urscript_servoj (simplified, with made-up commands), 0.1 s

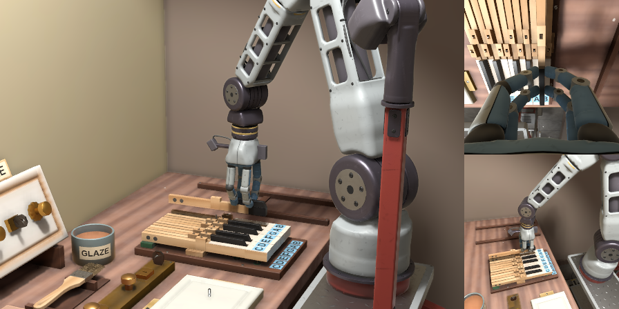R joints 29 14 133 0 33 59, 633 -187 109, 1 0 -100, 3 -100 0, 4, tips 19 -9 146, 18 11 146, -18 10 146, -18 -10 146. Torso joints 370. Camera 11 1376 708, 37 -89 -28, -92 -39 1
servoj([0.5094, 0.2454, 2.3126, 0.0059, 0.5740, 1.0306])
rq_move(247)
set_thumb([0.019, -0.009, 0.146])
set_index([0.018, 0.011, 0.146])
set_middle([-0.018, 0.010, 0.146])
set_ring([-0.018, -0.010, 0.146])
set_torso([0.370])

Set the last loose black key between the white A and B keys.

servoj([0.5101, 0.2511, 2.3132, 0.0081, 0.5676, 1.0301])
rq_move(255)
set_thumb([0.019, 0.008, 0.137])
set_index([0.018, -0.015, 0.132])
set_middle([-0.018, -0.013, 0.134])
set_ring([-0.018, 0.013, 0.134])
